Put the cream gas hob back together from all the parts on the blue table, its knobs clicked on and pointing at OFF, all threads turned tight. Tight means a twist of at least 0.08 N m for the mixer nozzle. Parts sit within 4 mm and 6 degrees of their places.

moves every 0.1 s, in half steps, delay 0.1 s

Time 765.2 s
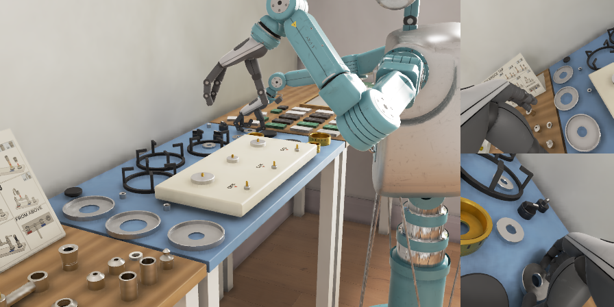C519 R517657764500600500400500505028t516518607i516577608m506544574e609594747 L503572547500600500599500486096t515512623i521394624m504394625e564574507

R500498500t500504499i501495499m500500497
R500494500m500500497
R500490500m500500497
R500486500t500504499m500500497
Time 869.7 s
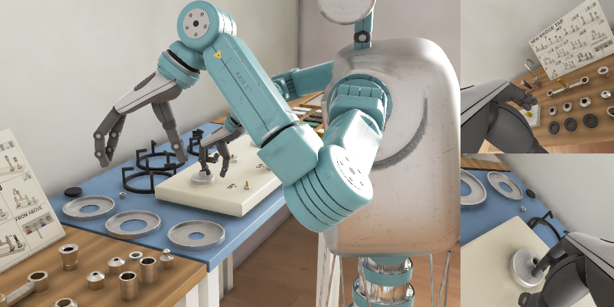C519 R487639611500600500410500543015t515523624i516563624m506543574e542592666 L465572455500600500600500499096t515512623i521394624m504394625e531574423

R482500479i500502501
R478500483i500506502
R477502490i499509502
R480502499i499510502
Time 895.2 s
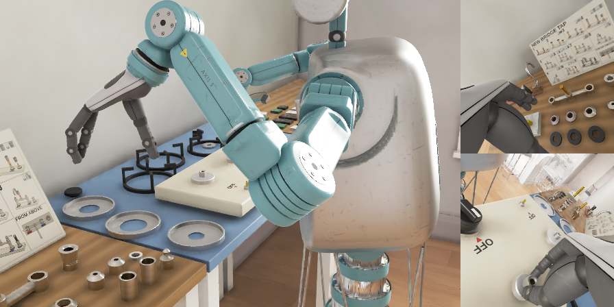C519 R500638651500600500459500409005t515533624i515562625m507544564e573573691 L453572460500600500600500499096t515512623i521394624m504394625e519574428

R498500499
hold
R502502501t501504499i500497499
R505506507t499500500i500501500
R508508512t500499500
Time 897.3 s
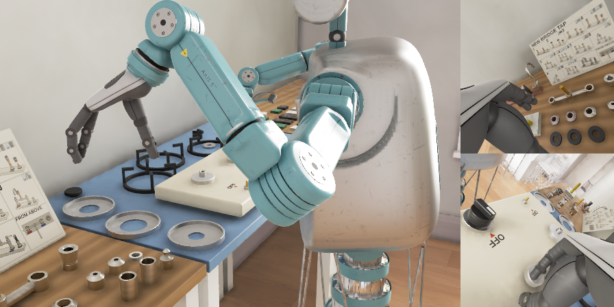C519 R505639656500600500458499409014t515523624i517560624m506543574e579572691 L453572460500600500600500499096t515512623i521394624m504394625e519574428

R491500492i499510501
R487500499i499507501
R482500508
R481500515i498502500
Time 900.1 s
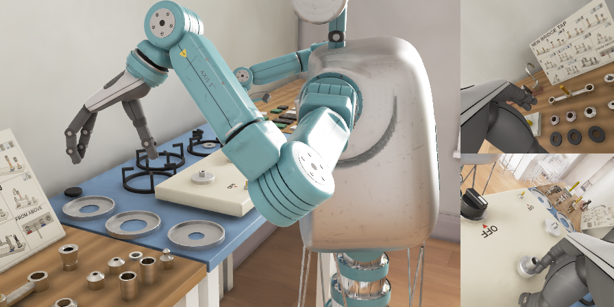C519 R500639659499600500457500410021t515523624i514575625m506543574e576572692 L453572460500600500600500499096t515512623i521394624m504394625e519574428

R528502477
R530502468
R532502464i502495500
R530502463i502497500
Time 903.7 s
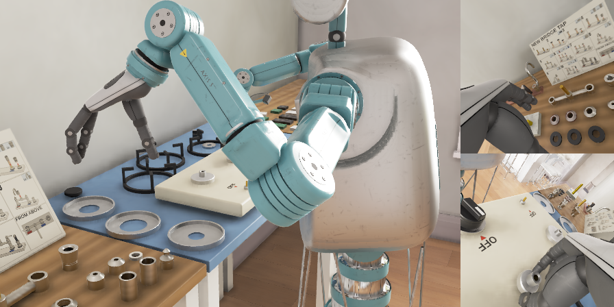C519 R501639654501600500460500409020t515523624i515574626m506543574e575573691 L453572459500600500600500499096t515512623i521394624m504394625e519574428

R492500525i500494499
R492502525i500490499
R496502523i501487499
R505500515i502486498
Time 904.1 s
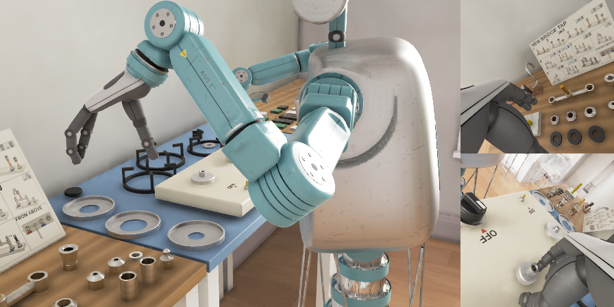C519 R500639658500600500459500409022t515523624i513577626m506543574e574573691 L453572459500600500600500499096t515512623i521394624m504394625e519574428

R512500505i502488498
R517500496i502492498
R519500487i501497500
R520502480i500502501
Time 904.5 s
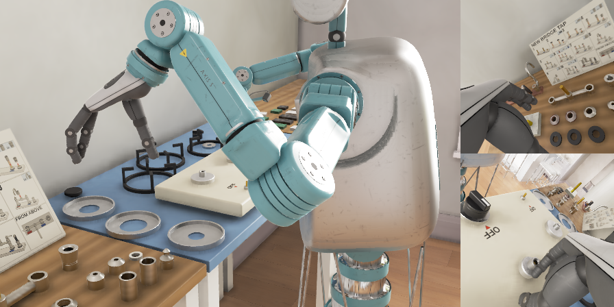C519 R502638659500600500459500409014t515523624i516561623m506543574e577572692 L453572460500600500600500499096t515512623i521394624m504394625e519574428

R517502478i499506502
R511502478i499509502
R504502480i499511502
R496502486i499513502
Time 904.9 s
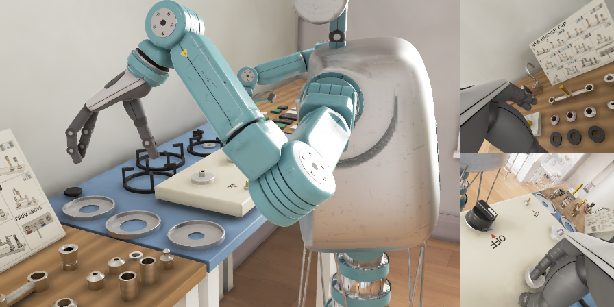C519 R505638655501600500459500409014t515523624i516561624m506543574e579572691 L453572460500600500600500499096t515512623i521394624m504394625e519574428

R488502495i499511502
R483500504i499507501
R481500510
R480500517
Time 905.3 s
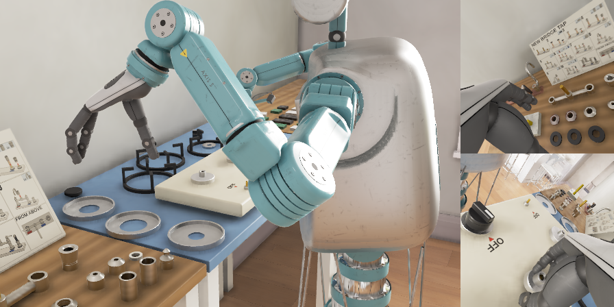C519 R504639654501600500460500409021t515523624i516574626m506543574e577573691 L453572459500600500600500499096t515512623i521394624m504394625e519574428

R480500523i498497500
R487500524i499492499
R494500522i500489499
R504500514i501489499
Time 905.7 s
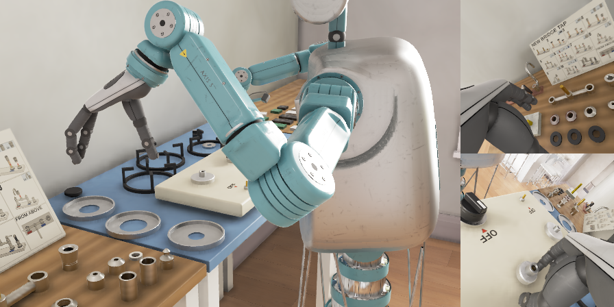C519 R500639658500600500459500409023t515523624i514579626m506543574e574573691 L453572459500600500600500499096t515512623i521394624m504394625e519574428

R512500505i501489499
R518502495i501492499
R520502489
R526502480i501498500
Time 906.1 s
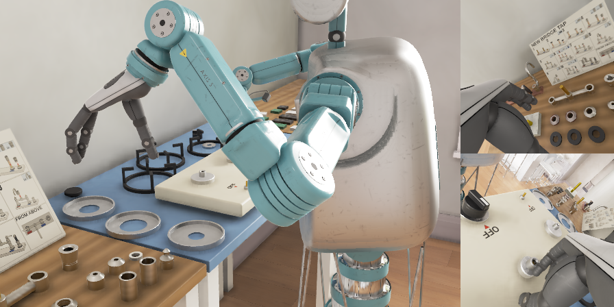C519 R501638659500600500459500409017t515523624i515568625m506543574e576573692 L453572460500600500600500499096t515512623i521394624m504394625e519574428

R522500474i500504501
R513502476i500508502
R503504481i499510502
R495502488i499510501
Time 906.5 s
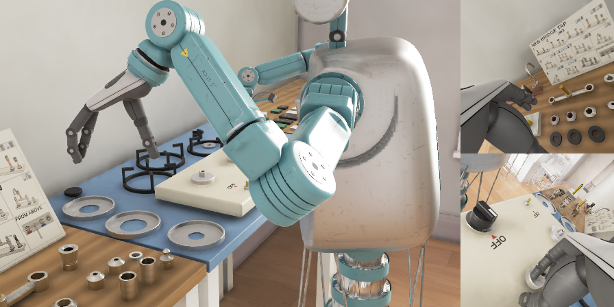C519 R505638655501600500459500409014t515523624i516562624m506543574e579572691 L453572460500600500600500499096t515512623i521394624m504394625e519574428

R490500494i499508501
R483498504
R480500511
R479500518i498500500
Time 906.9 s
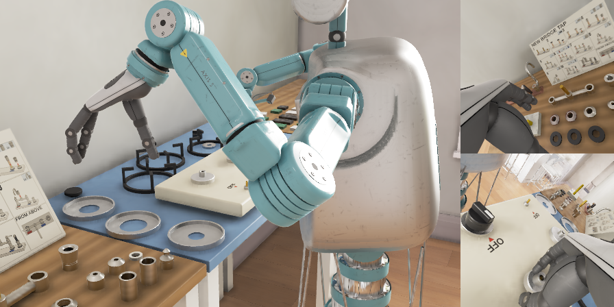C519 R504639654501600500460500409020t515523624i516573626m506543574e577573691 L453572459500600500600500499096t515512623i521394624m504394625e519574428

R479500524i498497499
R486500525i498492499
R497500521i500490499
R507500514i501490499
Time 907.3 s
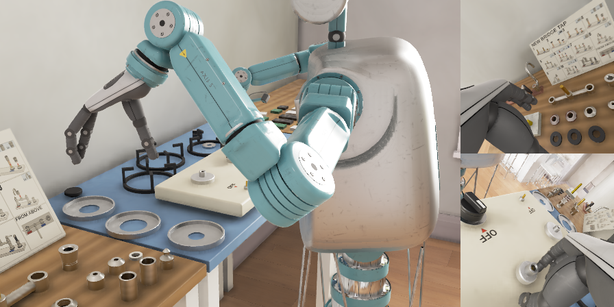C519 R500639657501600500460500409023t515523624i513578626m506543574e574574691 L453572459500600500600500499096t515512623i521394624m504394625e519574428

R512500505i501490499
R518500497i501491499
R520500489i501494499
R526502480
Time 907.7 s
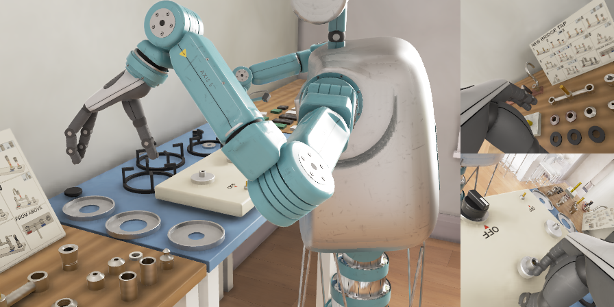C519 R500638659500600500459500409018t515523624i514570625m506543574e576573691 L453572460500600500600500499096t515512623i521394624m504394625e519574428

R531502471
R532502467i501497499
R533502462
R529502464i501501500
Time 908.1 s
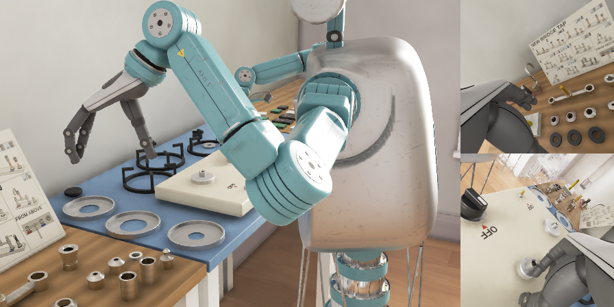C519 R500638659498600502456500410016t515523624i515566625m506543574e578572691 L452572460500600500600500499096t515512623i521394624m504394625e519574428

R505496497500500500500t500501500
Ri501504501
Ri501505501
Ri501504501
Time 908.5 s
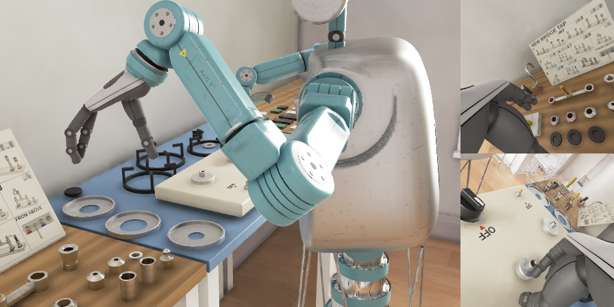C519 R500638659497600502453501412016t515524624i515566624m506543574e578572691 L453572459500600500600500499096t515512623i521394624m504394625e519574428

Ri501505501
Ri501506501
R504500495
Ri501506501
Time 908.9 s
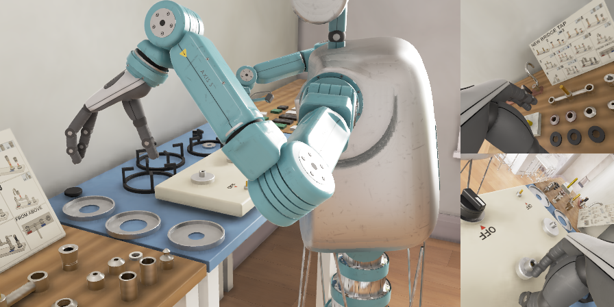C519 R500638659497600502454501411016t515524624i515567625m506543574e578572691 L453572460500600500600500499096t515512623i521394624m504394625e519574428

R501500496i501507501
R501500498
Ri500507501
R500496497500494497500
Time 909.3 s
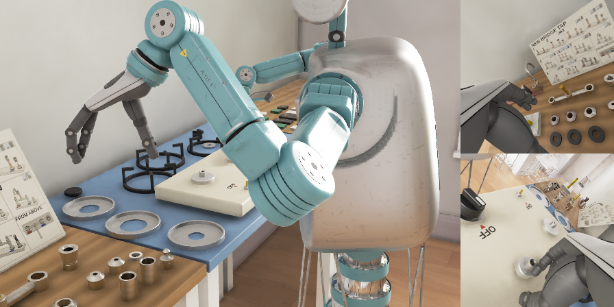C519 R500638659497600502455501411017t515524624i516568625m506543574e578572691 L453572460500600500600500499096t515512623i521394624m504394625e519574428

R500490497495490493500
R500484497495490493500i499505501
R501480496
R501486477498496499500
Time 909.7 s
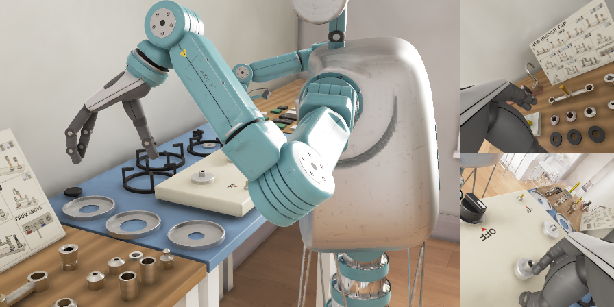C519 R500636659500600500459500409019t515524624i515572626m506543574e576573691 L453572460500600500600500499096t515512623i521394624m504394625e519574428

R499498449i500499500
R498514448i500496499
R500528473
R500528494
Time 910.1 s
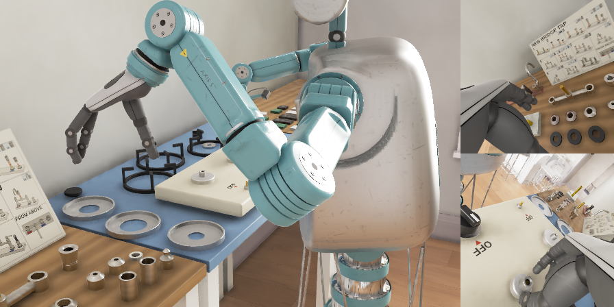C519 R500635651501600500460500408019t515524624i515573626m506543574e574574691 L453572459500600500600500499096t515512623i521394624m504394625e519574428

Ri500498500
R500502500
hold
hold
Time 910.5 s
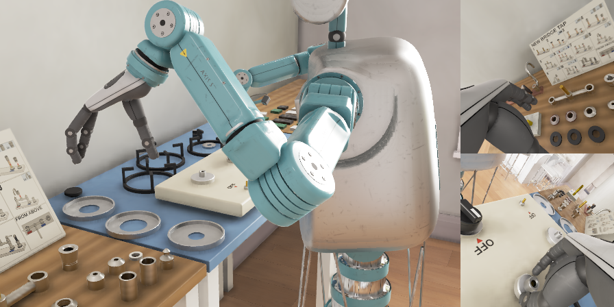C519 R500639651501600500460500408018t515524624i515570625m506543574e573575691 L453572460500600500600500499096t515512623i521394624m504394625e519574428

R502500510t500499500i500501500
R505500518
R507500522
R507500522
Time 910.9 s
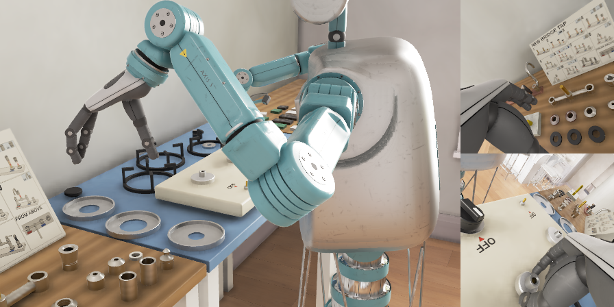C519 R501639652501600499460500408018t515523624i515571626m506543574e574574691 L453572460500600500600500499096t515512623i521394624m504394625e519574428

R499500523i500497500
R492500525i500493499
R492502525i500490499
R496502523i501487498
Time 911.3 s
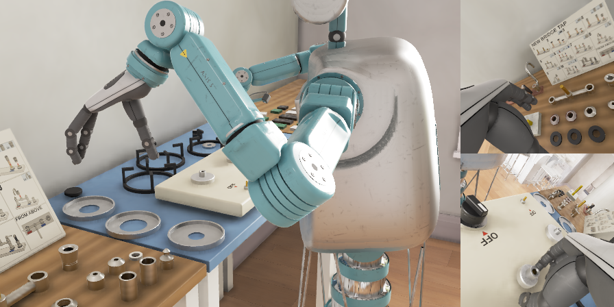C519 R500638657500600499461499408023t515523624i514579626m506543574e574574691 L453572459500600500600500499096t515512623i521394624m504394625e519574428

R507502514i502486498
R512500505i502489498
R517500496
R518502489i500499500
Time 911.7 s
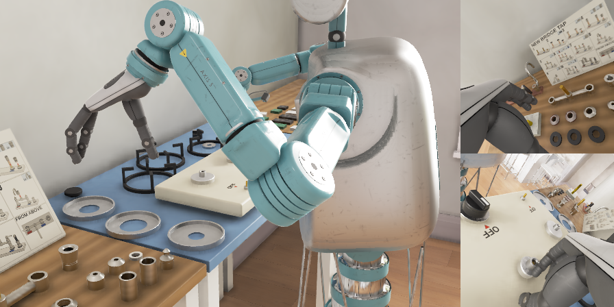C519 R501638659501600499460500408016t515523624i516565624m506543574e575574691 L453572460500600500600500499096t515512623i521394624m504394625e519574428

R519502482i500502501
R517502478i499506502
R511502478i499510503
R503502481i499511502
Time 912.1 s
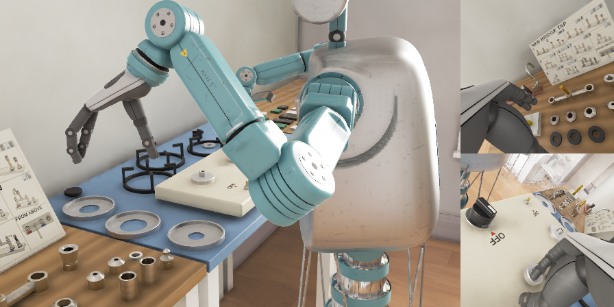C519 R505638656501600499460500408014t515523624i516560623m506543574e578573691 L453572460500600500600500499096t515512623i521394624m504394625e519574428

R495502488i498512502
R488500495i498510501
R483500504i499507501
R479498508
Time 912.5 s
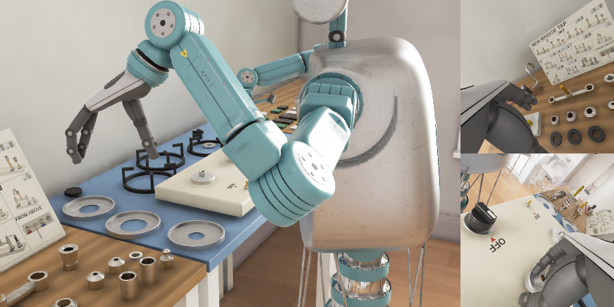C519 R504639654501600499461500408019t515523624i515571626m506543574e578573691 L453572459500600500600500499096t515512623i521394624m504394625e519574428

R479498500
R482500490i498497499
R489500482i499495499
R492500482i500495499
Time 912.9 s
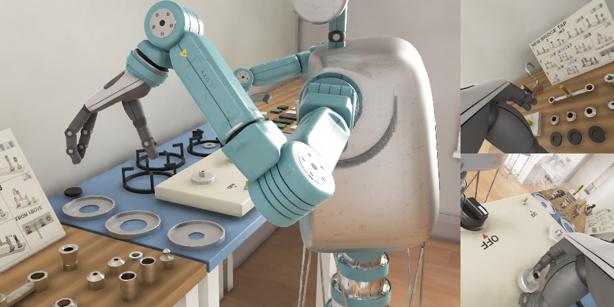C519 R501639653501600499461500408021t515523624i514575626m506543574e574575691 L453572460500600500600500499096t515512623i521394624m504394625e519574428

R495500488i501496500
hold
hold
hold
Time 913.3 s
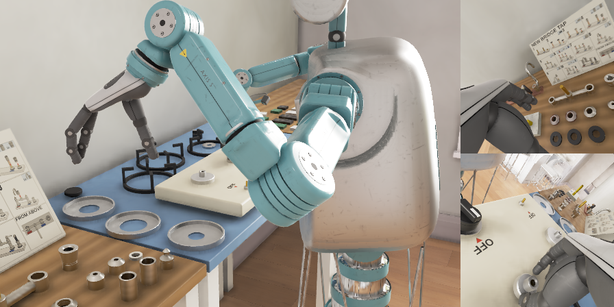C519 R500639651501600500460500408019t515523624i515571626m506543574e573575691 L453572460500600500600500499096t515512623i521394624m504394625e519574428

R502498501500502500500t500502500i500496500
Rt500504500i500494500
Rt500504500i500494500
Rt500504500i500494500
Rt500504500i500494500
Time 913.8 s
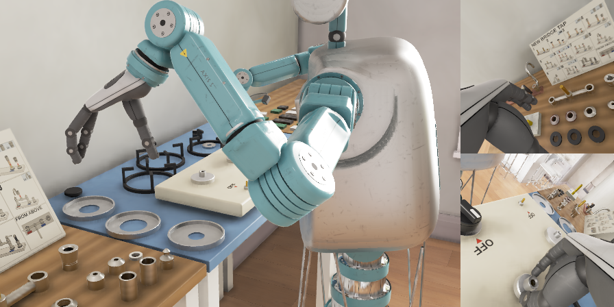C519 R500638651501600500460500409014t515526624i515566626m506543574e573575691 L453572460500600500600500499096t515512623i521394624m504394625e519574428

Rt500504500i500493500
R500502500500502500500t500504500i500498499
R500502500500504500500t500504500i500499499
R502502501500510500500t500500499i501495499
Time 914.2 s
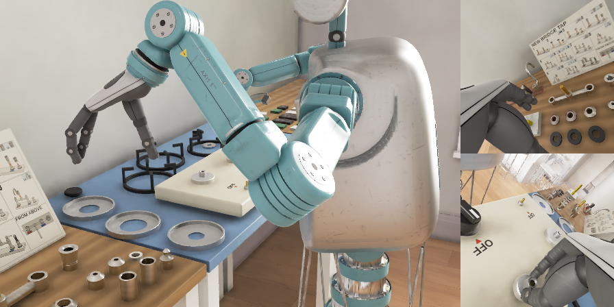C519 R500638651501600499459500409007t515530624i515562626m506543574e573575691 L453572459500600500600500499096t515512623i521394624m504394625e519574428

R502500501500520500500t501508498i502486497m500500499
R500500500500536500500t502517494i504477492m500500497
R500500503500548500500t503523491i505473488
R502500504500556500500m500500497
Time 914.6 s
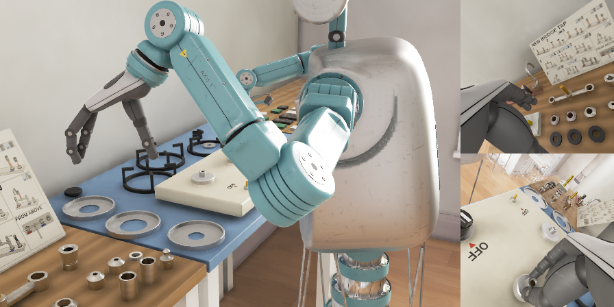C519 R500638651500600499446500416005t515532624i516560626m506543573e576574691 L453572459500600500600500499096t515512623i521394624m504394625e519574428

R503500503501560498500t503523492i504474489m500500497
R502500504501560498500t505523492m500500497
R500500506500554500500t507523492m500500497
R500500506500534500500
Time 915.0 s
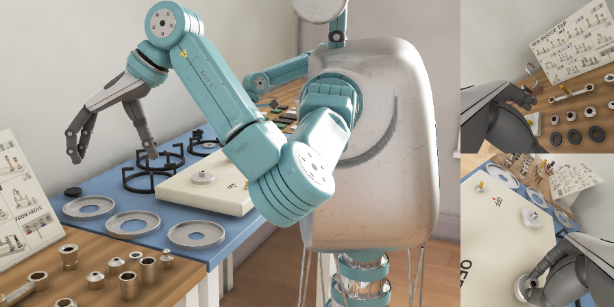C519 R500638650501600499417501444004t511533623i516559626m506544569e583571691 L453572459500600500600500499096t515512623i521394624m504394625e519574428

R500500506502514501500t510523492m500500497
hold
Rm500500497
hold
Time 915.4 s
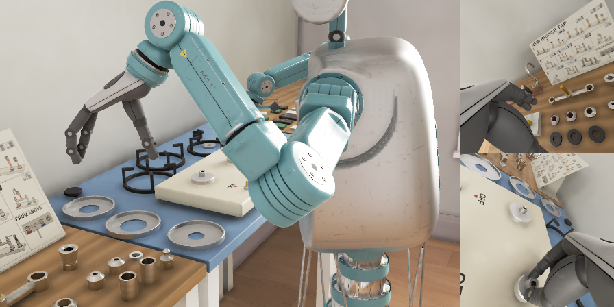C519 R500638650500600499410500456004t513533624i517559626m506544566e584571691 L453572459500600500600500499096t515512623i521394624m504394625e519574428

Rt501512496i501487495m500500499
Rt498500500i500499500m500500501
Rt498499500i500501500
R499500507500502500500t499498500i500501500
Rt499498499i500501499m500500501
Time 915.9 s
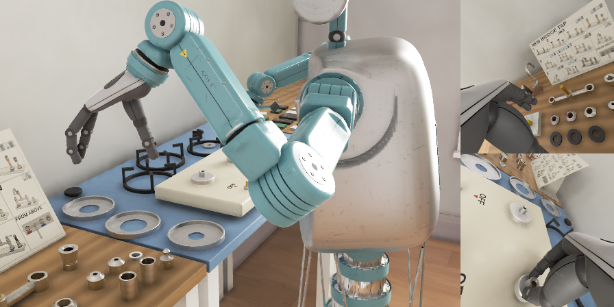C519 R500638651500600499410500457006t514531624i517562627m506544565e584571691 L453572459500600500600500499096t515512623i521394624m504394625e519574428

Rt499497499i500501499
Rt500492500i499508499m500500502
Rt501493501i499510499m500500502
Ri499507499m500500502
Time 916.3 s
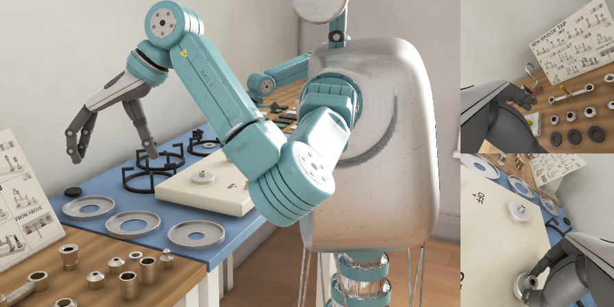C519 R500638651500600499410500457014t514526624i516567626m506544567e584571691 L453572460500600500600500499096t515512623i521394624m504394625e519574428

Ri499502500m500500506
R500502500501484498500i500499500m500500506
R500502500501454498500
R500500500500432500500i500499500m500500502
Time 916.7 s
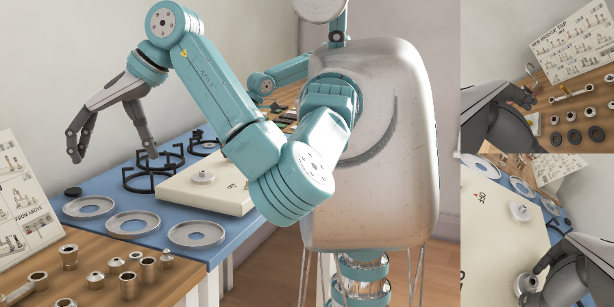C519 R500639651501600500411500454020t515523624i515572625m506543572e584571691 L453572459500600500600500499096t515512623i521394624m504394625e519574428

R500498500499416502500
R498498499499410502500e441516501
R500500497499436502500
R498498499500472500500
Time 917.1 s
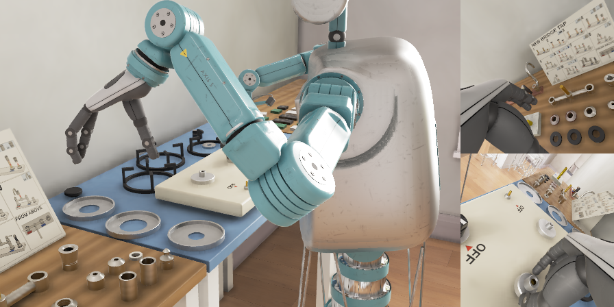C519 R500639651501600500450500414019t515523624i515571625m506543574e576574691 L453572460500600500600500499096t515512623i521394624m504394625e519574428

hold
R500500500
hold
hold
R500500500500502500500t501503500i500499500
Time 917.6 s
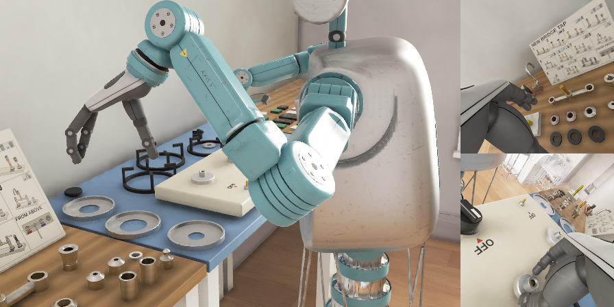C519 R500638651501600500461500408019t515523624i515571625m506543574e573574691 L453572460500600500600500499096t515512623i521394624m504394625e519574428

R500500500500504500500t501505500i500496500
R498502499t501505500
Rt500505500i500496500
Rt500504500i500496500
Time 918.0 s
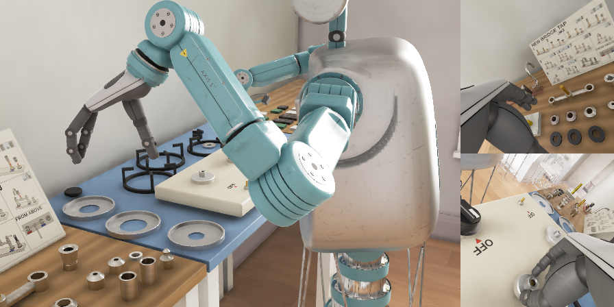C519 R500639651501600500459500409012t516528624i516567625m506543574e573574691 L453572460500600500600500499096t515512623i521394624m504394625e519574428

Rt500504500i500496500
Rt500504500i500496500
R500500500500504500500t499500500i500495500
R500500500500512500500i500495500
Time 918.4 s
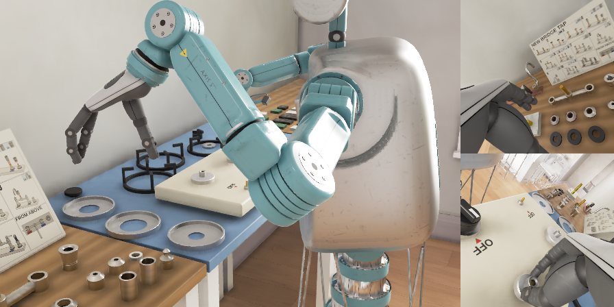C519 R500639651501600500459500409007t516531625i516563625m506543574e573574691 L453572460500600500600500499096t515512623i521394624m504394625e519574428

R500500500500520500500t500502499i500499499
R502500501500534500500t501512497i501492497m500500499
R502500501500548500500t502518495i502486495m500500497
R500500500500556500500t502519494i502483494
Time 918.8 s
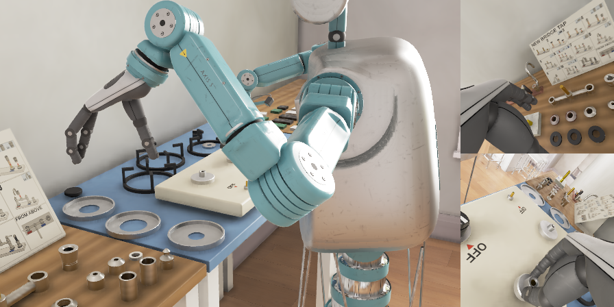C519 R500639651501600500442500418005t515532624i516562625m506543573e576573691 L453572460500600500600500499096t515512623i521394624m504394625e519574428

R500500500500558500500i503483494m500500497
R499500502500558500500t503511497i501490497m500500497
R499500502500554500500t505510497m500500497
R500500500500534500500t506512497i501489497m500500497
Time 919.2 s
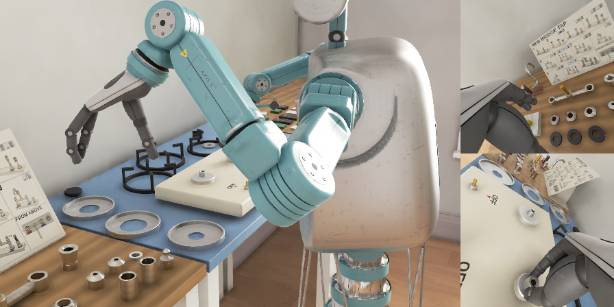C519 R500639651501600500412500452005t512533624i515561625m506544569e583571691 L453572459500600500600500499096t515512623i521394624m504394625e519574428

R502500501500514500500t507515496i502487496m500500497
Rt507517494i502485494m500500497
R501500498t507519493i503482493m500500497
Rt508521492i504480492m500500497
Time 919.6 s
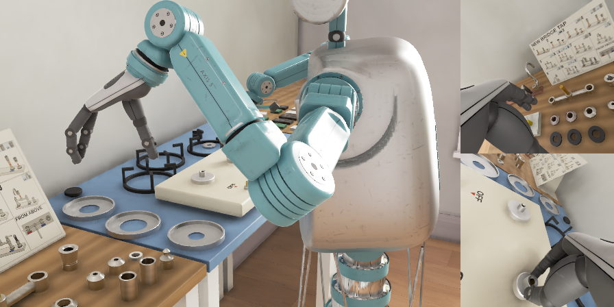C519 R500639651500600500409500458004t512534624i515561625m507544566e584571691 L453572460500600500600500499096t515512623i521394624m504394625e519574428

Rt504511497i502490497m500500499
R503498497t500499500i499500500m500500502
R503496497i499501500
R501494498t500498500i499501500
R500488500t501498500i500501500
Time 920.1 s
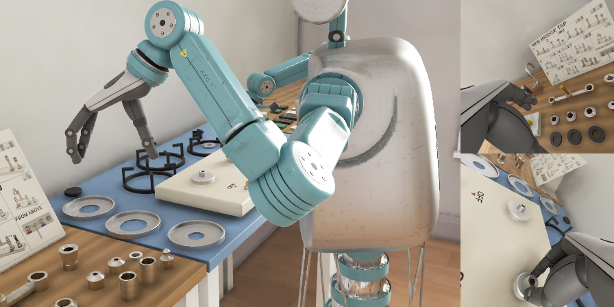C519 R500638651500600500409500458006t512532624i515563625m507544566e584571691 L453572460500600500600500499096t515512623i521394624m504394625e519574428

R500482500t501497500i500502500
R490476494500502500500t501493500i500505500m500500502
R473470485500508500500t502494500i500504500
R449470474501514498500m500500502
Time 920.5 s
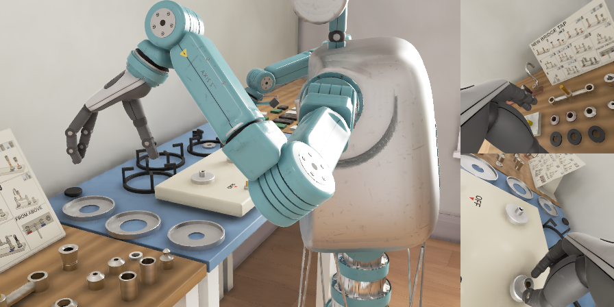C519 R499635651500600499409500458011t513529624i515566626m507544567e584570691 L453572460500600500600500499096t515512623i521394624m504394625e519574428

R425474461501520496500t502499500m500500502e408520502
R403480453501524496500m500500502e376520493
R390488447503528497500m500500502e363524481
R387496441503530497500m500500502
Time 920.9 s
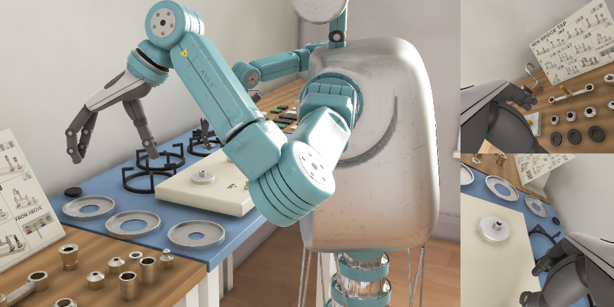C519 R485630643503600500404503471016t515525624i515569626m507544569e566574691 L453572460500600500600500499096t515512623i521394624m504394625e519574428

R387504441501532496500m500500502
R393512446501530496500m500500502
R406520453501524496500m499500502
R427520462501520498500m499500502
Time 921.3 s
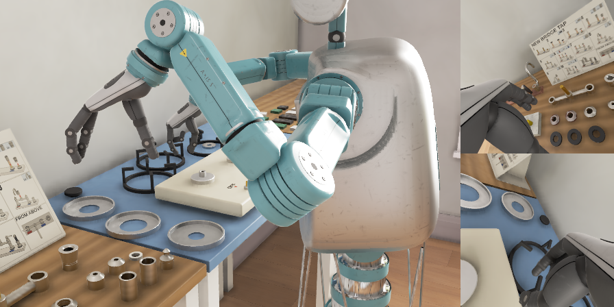C519 R461630631507600500401507492016t515525624i515569626m507543572e538579682 L453572460500600500600500499096t515512623i521394624m504394625e519574428

R447518472501514498500m500500502
R466514484500510500500
hold
hold
